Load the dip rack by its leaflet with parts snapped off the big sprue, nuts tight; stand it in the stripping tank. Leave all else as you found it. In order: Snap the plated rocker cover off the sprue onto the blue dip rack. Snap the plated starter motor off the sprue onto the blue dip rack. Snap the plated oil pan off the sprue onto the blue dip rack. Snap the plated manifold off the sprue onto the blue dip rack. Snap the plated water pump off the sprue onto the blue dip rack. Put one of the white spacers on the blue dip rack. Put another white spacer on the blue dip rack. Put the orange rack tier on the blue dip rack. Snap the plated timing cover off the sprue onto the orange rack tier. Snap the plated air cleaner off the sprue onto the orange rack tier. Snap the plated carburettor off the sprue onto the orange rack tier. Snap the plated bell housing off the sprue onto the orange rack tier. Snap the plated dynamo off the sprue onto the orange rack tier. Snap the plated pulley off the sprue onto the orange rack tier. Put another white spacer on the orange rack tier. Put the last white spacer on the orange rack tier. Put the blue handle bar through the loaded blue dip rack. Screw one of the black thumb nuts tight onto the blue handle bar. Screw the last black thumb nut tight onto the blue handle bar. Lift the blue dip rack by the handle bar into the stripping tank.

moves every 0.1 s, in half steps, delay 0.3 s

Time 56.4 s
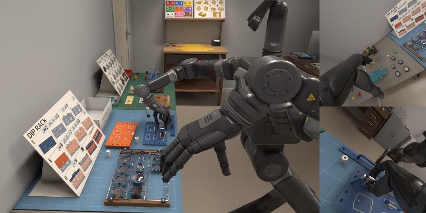C524 R501662553500600500600500496024t515527624i524565625m507565625r490543556l478542551e540592581 L515578349500600500600500496096t515512623i521394624m504394625r487393622l472396602e610558331

Rt500498500i500503500m500503500
Rt500497500i500503500m500503500
Rt500496500i500504500m500504500
Rt500498500m500504500r500498504l500499503
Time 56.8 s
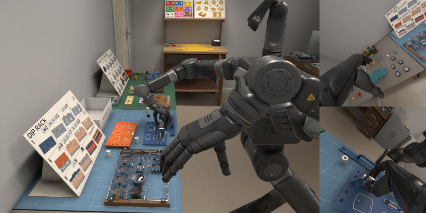C524 R501662553500600500600500496027t515524624i524567625m507567625r490543556l478542551e540592581 L515578349500600500600500496096t515512623i521394624m504394625r487393622l472396602e610558331

Rr500499504
Ri500501500r500498507l501498506
Rr500500504l500499503
Rr500500504
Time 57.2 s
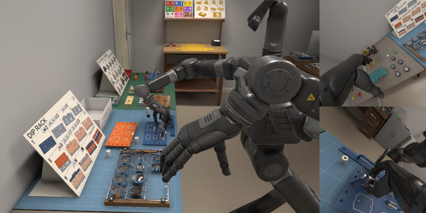C524 R501662553500600500600500496035t515521624i524571625m507572626r490542558l478541552e540592581 L515578349500600500600500496096t515512623i521394624m504394625r487393622l472396602e610558331

Rr500500502l500500502
Rr500500502
hold
Rr500499501l500500502
Rr500499501
